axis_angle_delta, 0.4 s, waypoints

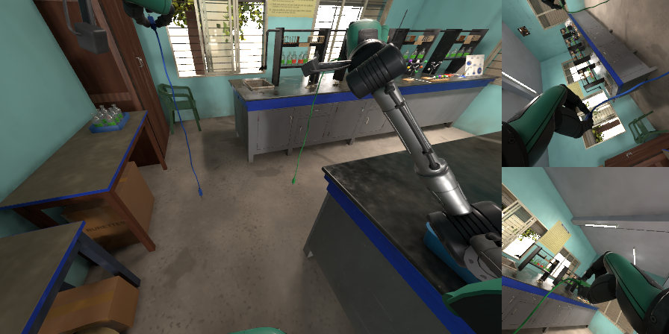R 580 -331 505, 79 -39 -47, 44 -16 88, 0, tips 15 36 124, 16 58 125, 7 45 63, -11 43 56, -22 42 51. L 587 128 571, 88 32 -34, -34 94 0, 1, tips 15 -35 124, 16 -58 125, 7 -45 64, -10 -42 57, -22 -42 52. Base. Head -8 38. Camera 98 -12 558, 77 -11 -63, -14 -99 0

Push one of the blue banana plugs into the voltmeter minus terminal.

right position: -0.1 0.0 0.1; rotation: -0.08 -1.00 0.02 0.1; gripper: 0.0; thumb: 0.3 1.5 -0.5; index: 0.2 -1.5 -0.5; middle: 0.0 0.0 0.0; ring: 0.0 0.0 0.0; little: 0.1 -0.1 0.1
left position: -0.1 0.0 0.1; rotation: -0.32 -0.95 0.05 0.1; gripper: 0.0; thumb: 0.1 -0.7 -0.2; index: 0.1 0.7 -0.2; middle: 0.0 0.0 -0.1; ring: 0.0 0.0 0.0; little: 0.1 0.0 0.0
base: 0.8 0.2 -0.2
